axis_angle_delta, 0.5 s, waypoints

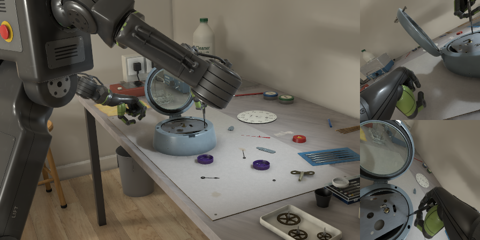R 460 -211 122, 10 -5 -99, 99 10 9, 0, tips 18 36 106, 19 53 108, 7 45 63, -10 43 56, -22 42 51. L 449 78 26, 22 -29 -93, -91 29 -31, 3, tips 17 -34 107, 18 -60 107, 6 -43 74, -10 -40 66, -21 -39 59. Base. Camera -620 -997 554, 73 60 -33, 62 -78 -4

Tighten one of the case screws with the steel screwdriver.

right position: -0.1 0.0 -0.2; rotation: -0.01 0.00 -1.00 41.7; thumb: 0.2 1.1 -0.6; index: 0.3 -1.2 -0.8; middle: 0.0 0.0 -0.1; ring: 0.0 0.0 0.0; little: 0.0 0.0 0.0
left position: 0.0 0.1 0.0; rotation: 0.14 0.95 0.28 0.4; gripper: 0.3; thumb: 0.0 0.0 0.0; index: 0.0 0.0 0.0; middle: 0.0 0.0 0.0; ring: 0.0 0.0 -0.1; little: 0.0 0.0 0.0
base: 0.0 0.0 0.0
